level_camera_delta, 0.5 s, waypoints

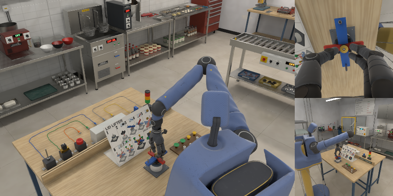R 52 1223 1257, 1 100 -2, 55 -2 -84, 31, tips 0 -27 177, 15 26 178, -15 26 178. Base. Camera 1372, 0 53 85, 100 1 0

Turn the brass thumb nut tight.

R499500500501389500501t500500500i500500500m500500500 B500500500
